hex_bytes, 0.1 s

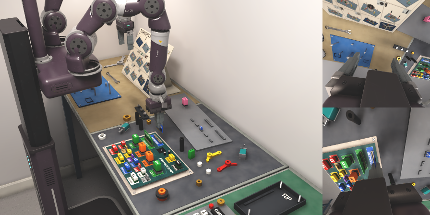R -31 759 1240, 0 100 1, 90 0 44, 0. L -195 558 1688, 0 100 0, 51 0 -86, 94. Base. Camera 846, -1 48 88, 100 3 0

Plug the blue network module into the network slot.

7FA7ED85B800800800FF0809807802800800800000800800800
